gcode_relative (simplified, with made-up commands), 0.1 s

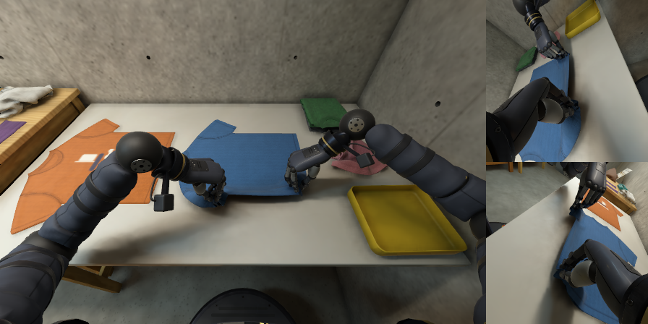R 440 -162 46, -16 0 -99, 0 100 0, 0, tips 15 37 125, 22 52 126, 5 52 126, -12 47 122, -28 49 109. L 387 78 79, 0 0 -100, -39 92 0, 0, tips 15 -39 125, 21 -53 126, 3 -50 126, -12 -47 122, -28 -49 109. Base. Head 0 49. Camera 128 0 511, 66 0 -75, 0 -100 0

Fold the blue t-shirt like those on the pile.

T1 G91 G1 X5.0 Y0.4 Z2.7 A0.1 B1.9 C0.0 S0.0
T2 G91 G1 X10.4 Y-0.4 Z6.3 A0.1 B0.0 C-1.6 S0.5
